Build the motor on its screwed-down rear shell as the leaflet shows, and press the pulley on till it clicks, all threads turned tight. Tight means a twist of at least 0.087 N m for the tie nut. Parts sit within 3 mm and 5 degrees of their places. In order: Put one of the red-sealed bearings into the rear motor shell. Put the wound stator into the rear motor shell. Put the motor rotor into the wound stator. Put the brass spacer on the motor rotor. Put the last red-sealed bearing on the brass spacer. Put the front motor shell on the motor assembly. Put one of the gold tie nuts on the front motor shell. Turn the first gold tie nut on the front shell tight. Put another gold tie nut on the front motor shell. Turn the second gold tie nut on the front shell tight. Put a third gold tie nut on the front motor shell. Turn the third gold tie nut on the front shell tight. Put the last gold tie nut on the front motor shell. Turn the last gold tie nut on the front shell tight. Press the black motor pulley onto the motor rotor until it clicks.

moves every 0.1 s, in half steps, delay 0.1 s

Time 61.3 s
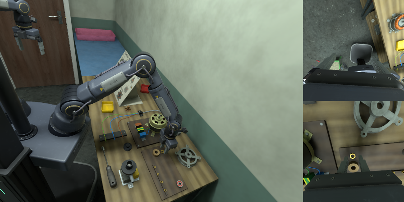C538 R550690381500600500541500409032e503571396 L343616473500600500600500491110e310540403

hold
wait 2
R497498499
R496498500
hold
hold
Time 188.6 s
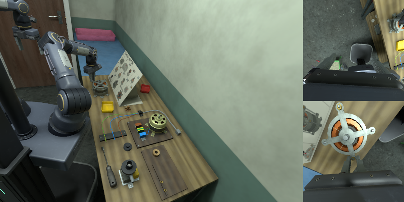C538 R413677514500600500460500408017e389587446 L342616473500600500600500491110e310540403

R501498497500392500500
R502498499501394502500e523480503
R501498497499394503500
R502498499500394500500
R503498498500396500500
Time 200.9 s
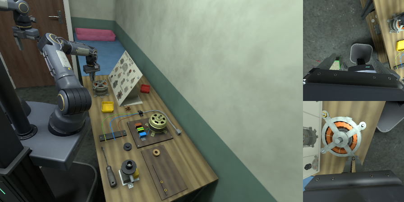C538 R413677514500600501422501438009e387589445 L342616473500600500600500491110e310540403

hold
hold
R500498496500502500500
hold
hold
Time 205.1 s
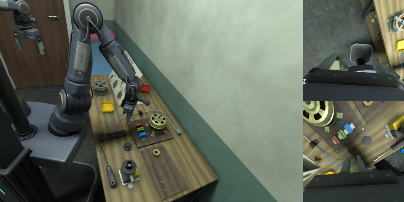C538 R496662403499600501486501401020e449539403 L342616473500600500600500491110e310540403

R569496411499476498500
R568498409499478498500
R567498410499478498500
R567496410497478499500
R568496409497476499500e532526402
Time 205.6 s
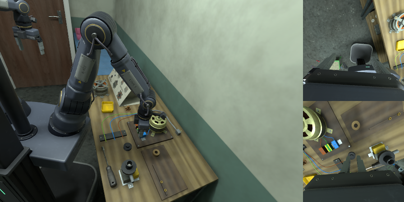C538 R514661379500600501508501400020e464541380 L342616473500600500600500491110e310540403

R564498414499478498500e529530420
R562502415499478498500e529536420
R563506412499478498500e531542421
R564516414500480500500e533550424
R562528418500482500500
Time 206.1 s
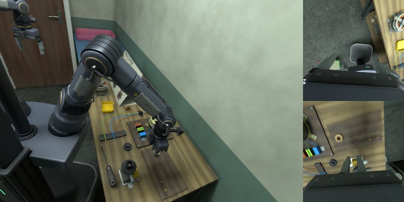C538 R533663355500600501529501404020e473551355 L342616473500600500600500491110e310540403

R555546426499486498500
R546560435499490498500
R534576454499494498500
R521584472499496498500e533570456
R509570491e523556467
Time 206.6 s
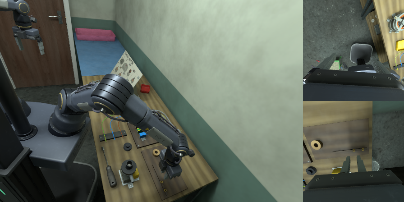C538 R545679338500600501540501408020e484569337 L343616473500600500600500491110e310540403

R502548499
R498524501
hold
hold
hold
hold
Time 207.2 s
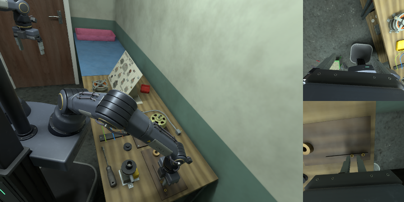C538 R546689338500600500540500408020e488578332 L343616473500600500600500491110e310540403

hold
R497496502
hold
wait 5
R496510505500502500500
R492520507500504500500e503514494
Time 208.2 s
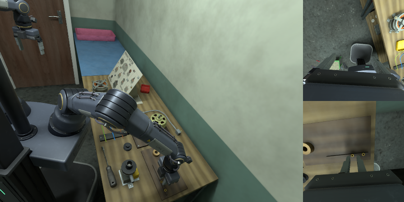C538 R546688338500600500540500408020e487577333 L343616473500600500600500491110e310540403

R494524506e504522486
R498524501e504522486
R500514500e503514494
Re502504499
hold
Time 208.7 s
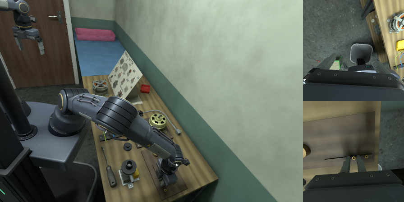C538 R545694339500600501538501408020e488582330 L343616472500600500600500491110e310540403

hold
R499498498500500500480
hold
hold
hold
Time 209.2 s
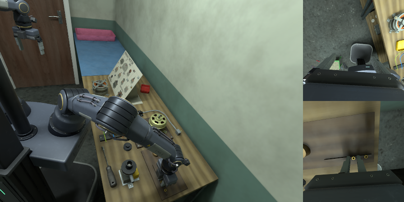C538 R545694339500600500538500408020e488582330 L343616473500600500600500491110e310540403

hold
hold
hold
hold
R498478501
R497452502
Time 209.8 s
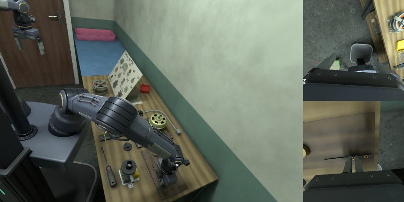C538 R545693339500600501538500408003e488582330 L343616473500600500600500491110e310540403

R493430504
R494434506500498500500
R496464505
hold
hold
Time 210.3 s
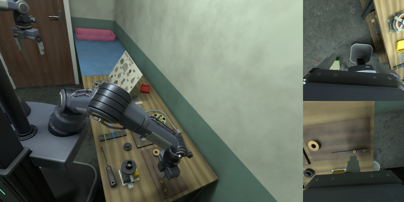C538 R544681340500600500539500408000e483573333 L342616473500600500600500491110e310540403

R498476501500500500520
R500462500
R503498498500502500500
R507548496
R506564499
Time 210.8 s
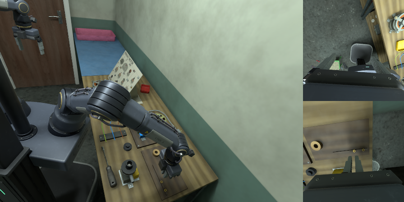C538 R545679340500600500538500408016e483572333 L342616473500600500600500491110e310540403

R503552501
R498530501
hold
hold
R497498499
hold
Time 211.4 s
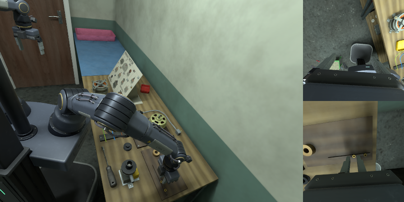C538 R546689340500600500538500408020e487579331 L343616473500600500600500491110e310540403

hold
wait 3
R497510499499504498500
R496522497499506498500
R496526497500504500500
R499522498
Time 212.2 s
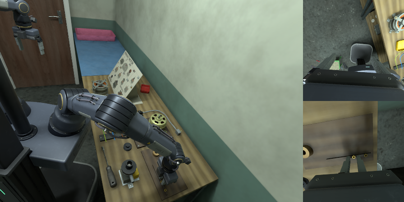C538 R545692339500600500536500407020e488580331 L343616473500600500600500491110e310540403

R499512498
hold
R498498501
hold
R498498501500500500480
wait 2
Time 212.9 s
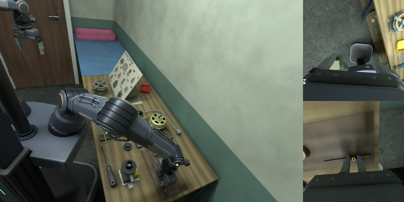C538 R545695339500600500535500407020e489582330 L343616473500600500600500491110e310540403

hold
hold
hold
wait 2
R500476500
R498450501
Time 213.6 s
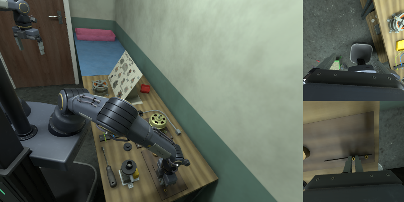C538 R545694339500600500535500407009e489582330 L343616473500600500600500491110e310540403

R493426504500498500500
R488412511500496500500
R474416528500488500500
R460428547500478500500
R448442566501464502500e461436540
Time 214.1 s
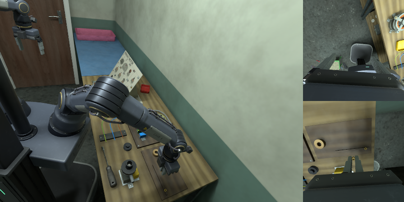C538 R542674343500600500542499409009e481569334 L343616473500600500600500491110e310540403

R439456575501452502500
R435466580501440502500
R436474582501432502500
R434480583500426500500
R434486583500424500500
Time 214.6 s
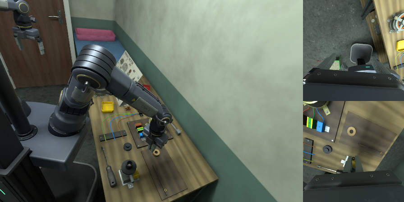C538 R525664365500600500582500443009e470554344 L342616473500600500600500491110e310540403

R433488585501424502500
R434490583501426502500
R434494583501424502500
R434496583501424502500
R433496585501424502500e514506497
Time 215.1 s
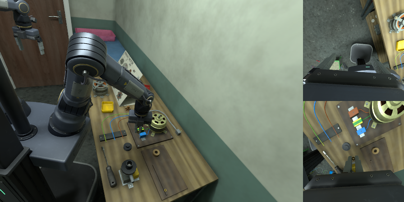C538 R507661388500600499599500512009e465549349 L342616473500600500600500491110e310540403

R433498585500424500500
R434500583503426501500
R433500585503424501500
R433498585501424502500
R434498583500426500500
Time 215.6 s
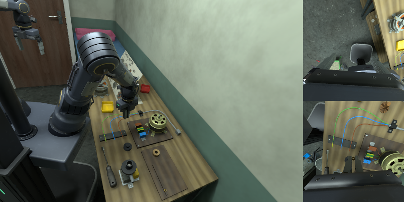C538 R488661411500600500566500575009e470549354 L342616473500600500600500491110e310540403

R442500573501436502500e507480578
R450500562501446502500e482474583
R453498559501448502500e431458610
R448496563501444502500e399458623
R444498572501438502500
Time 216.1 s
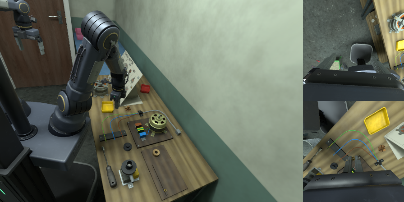C538 R473661429500600499514501599009e466542379 L343616473500600500600500491110e310540403

R440502577501432502500
R436502579501428502500
R432498584501424502500
R433498585501424502500
R433498585501422502500
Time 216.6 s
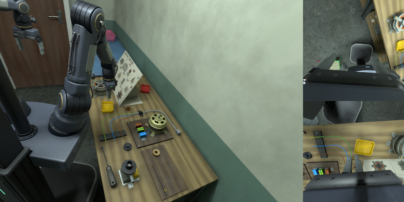C538 R456661451501600499449501586009e449540403 L342616473500600500600500491110e310540403

R432500584501424502500
R434502583502428503500
R435504584501430502500
R434510583501438502500
R434516583501448502500
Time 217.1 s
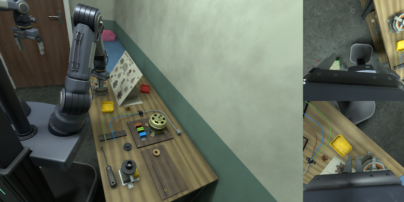C538 R437662474501600499406501533009e443545420 L342616473500600500600500491110e310540403

R441526574501464502500e493542570
R451534564501478502500e498546565
R465540547503488501500e491542553
R481542524502494499500e495534540
R493528508
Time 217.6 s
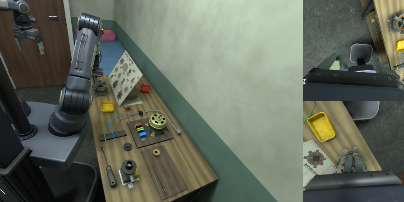C538 R424671491500600500400500507009e439556438 L342616473500600500600500491110e310540403

R500510500
hold
R501498497
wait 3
R503498496
hold
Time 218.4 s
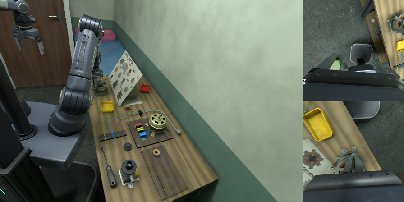C538 R423674492501600500400501507009e439558441 L342616473500600500600500491110e310540403

hold
hold
R501500497
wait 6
R499500498
R496502497
R498506497
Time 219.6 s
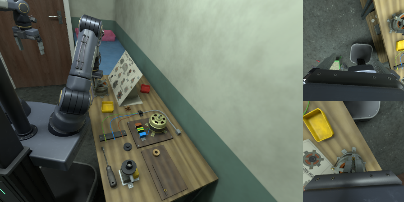C538 R423674492501600500400501507009e439558441 L342616473500600500600500491110e310540403

R500510496
R501512497
R499510498
R502506499
hold
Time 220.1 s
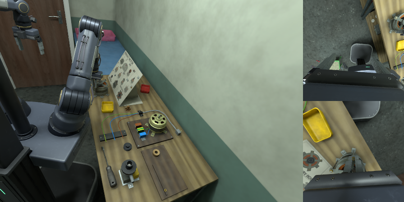C538 R423677491500600500400500507009e438559442 L342616473500600500600500491110e310540403

hold
R502504499500546500500
R501504497500592500500
R499504498502608499500e453498499
R499504498502612499500
R499504498502612499500
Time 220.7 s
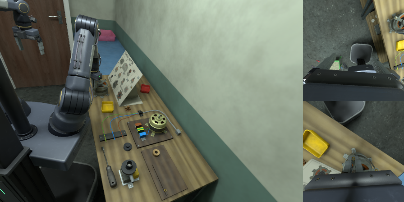C538 R423677491500600500418500557009e433559441 L342616473500600500600500491110e310540403

R499504498500614500500e448506497
R499504498500612500500
R499504498499610498500
R499504498499610498500
R499504498502614499500e446514498
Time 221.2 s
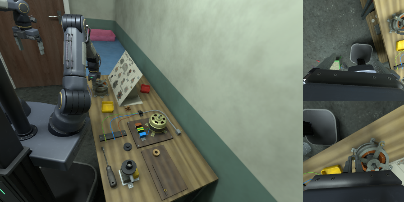C538 R423677491500600500508500600009e421559440 L342616473500600500600500491110e310541403

R499504498502614499500
R499504498500610500500
R497504499500612500500e447522500
R497504499500612500500
R497504499500612500500
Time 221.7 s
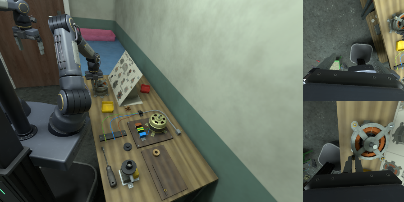C538 R423677491500600500590500543009e407563438 L342616473500600500600500491110e310540403

R497504499500614500500e449528499
R497504499502610499500
R497504499502614499500
R497504499500612500500e457534497
R497504499500610500500
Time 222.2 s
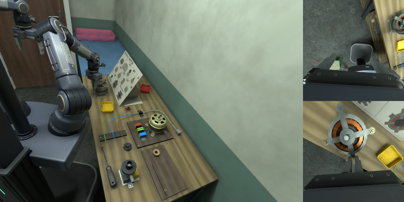C538 R423677491500600500581500442009e395569437 L342616473500600500600500491110e310540403

R497504499500612500500
R497504499500612500500e462536498
R499504498502612499500
R499504498502612499500
R498504497500610500500e467538498
